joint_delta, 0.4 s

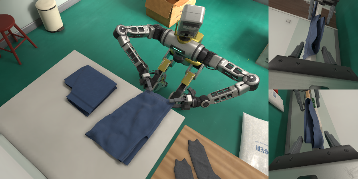R joints 110 32 -125 118 -35 -37 -130, 495 43 -7, 62 78 -3, 5 0 100, 75. L joints -44 108 29 120 -112 -20 -64, 486 186 1, 66 -75 -5, -7 0 -100, 62. Torso joints 82. Base. Camera 1124 379 1052, -46 -34 -82, -62 79 2

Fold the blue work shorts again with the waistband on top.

R499500500497499502501500 L501500499499499499501500
